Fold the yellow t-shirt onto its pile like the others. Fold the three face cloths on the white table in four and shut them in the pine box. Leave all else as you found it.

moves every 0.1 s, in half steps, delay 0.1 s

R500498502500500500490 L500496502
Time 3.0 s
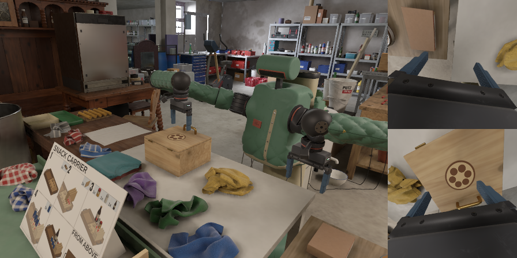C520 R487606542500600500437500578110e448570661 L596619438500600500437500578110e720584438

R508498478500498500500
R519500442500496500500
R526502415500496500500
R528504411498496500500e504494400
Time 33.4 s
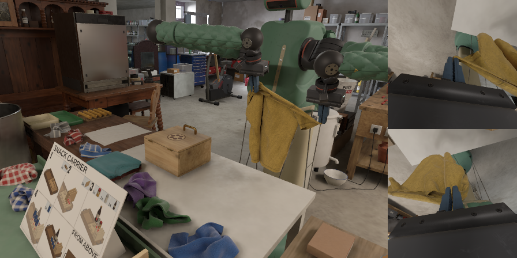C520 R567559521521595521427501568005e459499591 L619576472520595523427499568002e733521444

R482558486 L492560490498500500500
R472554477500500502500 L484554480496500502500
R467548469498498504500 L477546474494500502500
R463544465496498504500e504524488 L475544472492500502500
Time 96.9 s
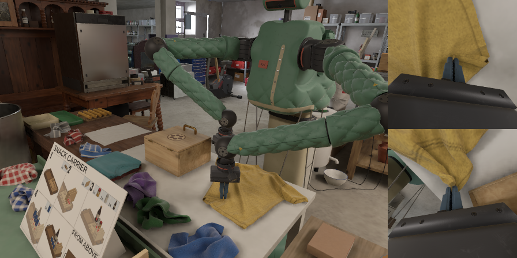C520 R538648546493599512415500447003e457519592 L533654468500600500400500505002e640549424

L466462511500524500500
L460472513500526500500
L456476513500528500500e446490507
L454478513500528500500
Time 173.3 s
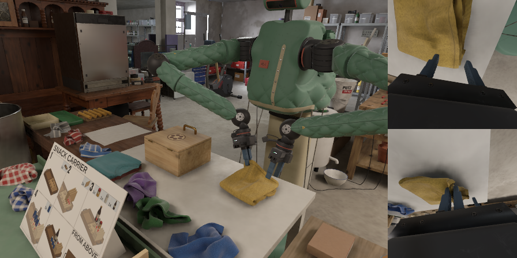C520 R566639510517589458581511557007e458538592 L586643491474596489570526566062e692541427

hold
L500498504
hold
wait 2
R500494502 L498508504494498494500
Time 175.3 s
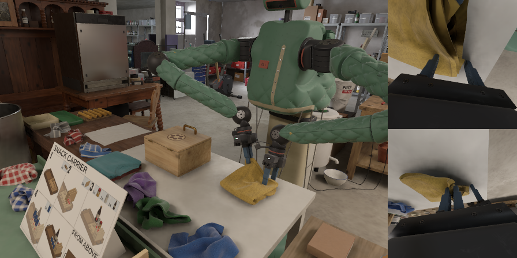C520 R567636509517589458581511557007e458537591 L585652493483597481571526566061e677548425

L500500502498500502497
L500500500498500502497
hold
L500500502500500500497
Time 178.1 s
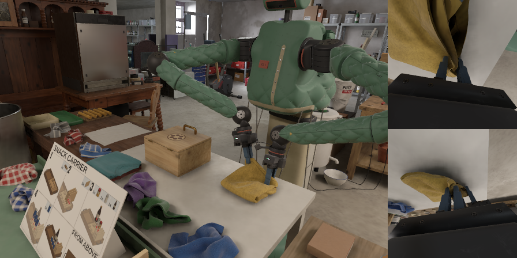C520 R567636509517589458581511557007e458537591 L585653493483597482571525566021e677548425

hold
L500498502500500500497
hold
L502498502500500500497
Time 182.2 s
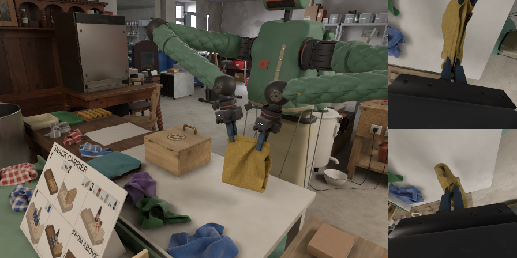C520 R541600486521596482572497569007e460498590 L562599467485598510568502573007e688520424

R457464475504488498500e500516496 L464462487506490500500e464486493
R456472479502486498500e498514500 L460472493506484500500
R450478481500482498500 L454478499506480500500
R444484483498478498500 L452484507508476500500
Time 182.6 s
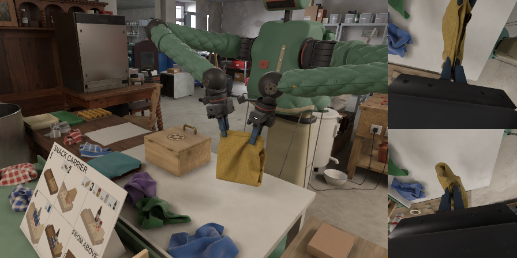C520 R532592480525596486566494575007e459498592 L554592463485598514562498579007e682517423

R442486485498476498500 L452486507508474500500
R444488485498478498500 L452486509508476498500
R444486483498478498500 L452486507508476500500
R446488483500478498500 L452486509508476500500e448494495
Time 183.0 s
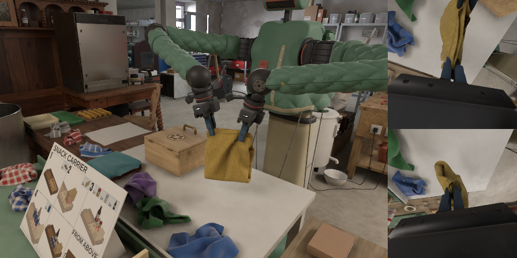C520 R519590476528595490552493585007e457503595 L543589464484597517546492588007e673516421

R444486483500476498500 L452486509508474500500
R444486483498476498500 L450486507508474500500
R442488485498478498500 L450486507510474500500
R442486485498478498500e509518474 L452486509510476500500
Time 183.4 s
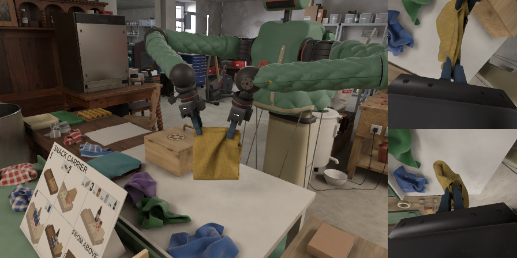C520 R507587472532595495536493593007e456508595 L532587465480596520528486595007e664515420

R444486485500476498500 L452486509508476500500
R444486483500476498500 L452484507508474500500
R446488483498478498500 L452486507508476500500
R446488485498480500500 L454486507508476500500
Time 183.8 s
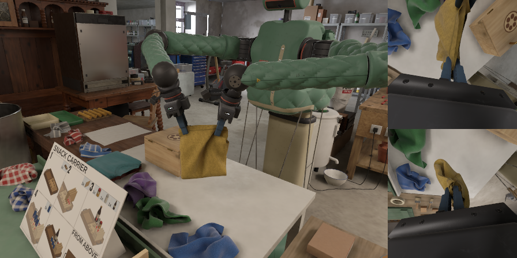C520 R494585467534594500519493598007e457510592 L521585466477595523510479597007e655514420

R468490495500488500500 L472490507504486500500
R490494500500494500500
R502496504
hold
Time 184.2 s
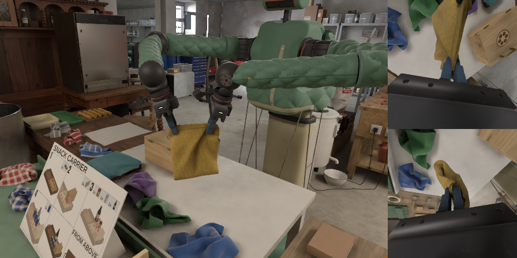C520 R486584465535594503509493599007e458512589 L515583466475594523499476597007e650514420

L500496504
hold
L498498502
hold
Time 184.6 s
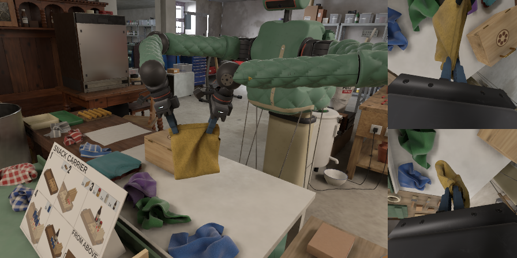C520 R487584465535594503509493599007e458512589 L515583466475594523499476597007e650514420

hold
L500496504
hold
hold
hold
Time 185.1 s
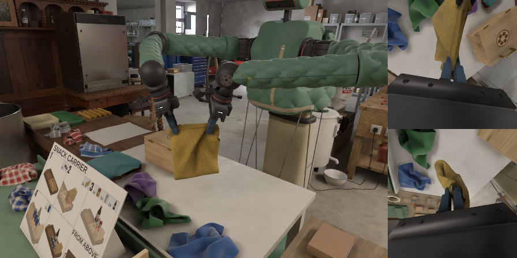C520 R487584465535594503509493599007e458512589 L515583466475594523499476597007e650514420

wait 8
R476498512498492500500 L474498521504490500500e458504503
R452500521498486500500 L447500539508482498500e428504505
R439502527498482498500 L433500547508480498500e418506508
R440502525496482498500 L433502545508480498500e422510510
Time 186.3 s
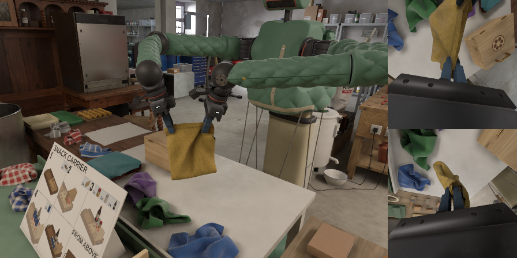C520 R482584467534594504504494600007e457512591 L509583470474593525493473596007e643514421

R444500525496482500500 L437500543508478498500e424510512
R446500523498482500500 L439500545510478498500e424510514
R448500523498482500500 L439498543510480500500
R446500523498482500500 L437500543508480500500
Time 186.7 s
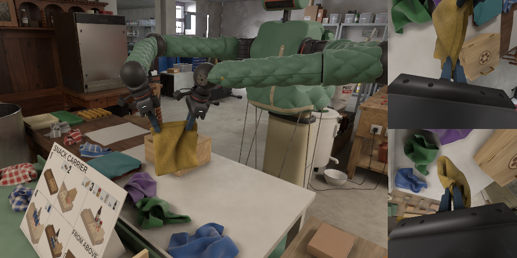C520 R469585471535593507490496599007e456514594 L494585479472592526477467591007e629514423

R444500525498482500500 L437500543508480500500
R442500525498482500500 L437502543508480498500e426512521
R444502525498482500500 L437502545508478498500e422508526
R444500525496482500500e508514482 L435498545508478500500e424512526
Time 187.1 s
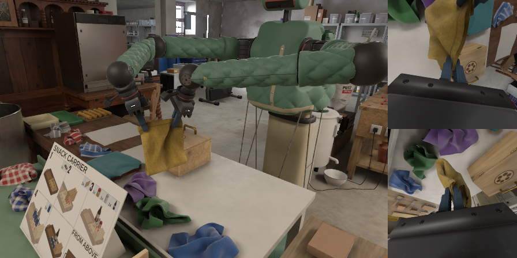C520 R456586476534593511476498597007e455516596 L480586488469591528463461585007e614515427

R446500525496482500500e508512482 L439500543508480500500e427520527
R446498523498482500500 L437500543510480498500e425516532
R446502523498482500500 L437502543510480498500
R444502525498484500500 L437500543508480500500
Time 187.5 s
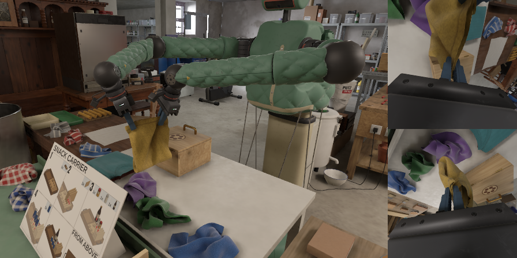C520 R444587481533594513463500593007e454516598 L466586497466590529449457575007e600515432

R447504531498486500500 L441502545506484500500
R449504537498490500500 L443502545504488502500e433518537
R451504543500494500500 L447502549504492502500e433520539
R451504545 L451502549504496502500e435522541
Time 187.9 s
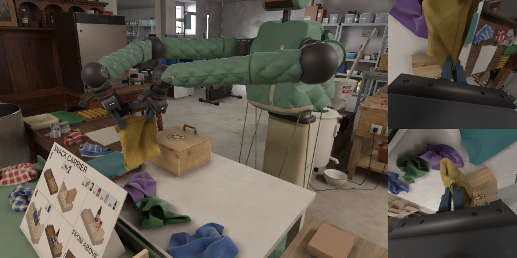C520 R432588487532594515454502589007e453518600 L452588506463588529441453566007e587517439

R455504545500496502500e500522494 L451504549502496502500
R453506547e502520496 L449506549502496500500
R453500543500498500500e504512490 L449502547502496502500
R455510545500496500500e502524486 L453510547504496502500
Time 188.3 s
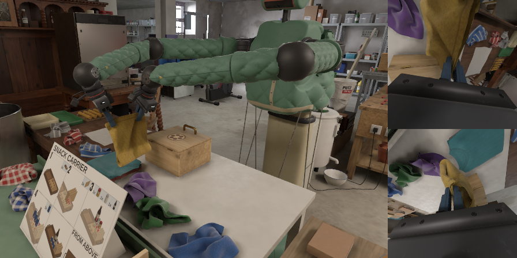C520 R420589497531594516451502587007e451518606 L440588517462587530439452563007e574517447

R453504543500496500500e504520486 L451502545504494502500
R453502543 L451504547
R455502543500496500500 L453504547502496502500
R455504545 L451502547504494502500
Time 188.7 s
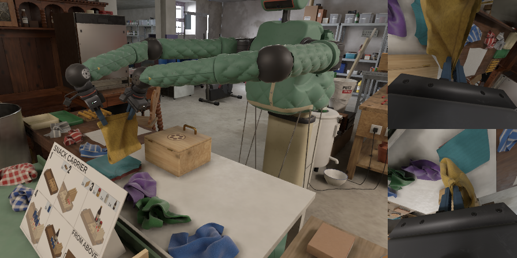C520 R409592506532593516449502586007e449519611 L428591527461587531437450560007e563520456

R455504545502496502500 L451502547
R455504543 L451506547502496502500
R455504543500496500500 L451504547502496502500e447532565
R455504545 L453504545504496502500e447526567
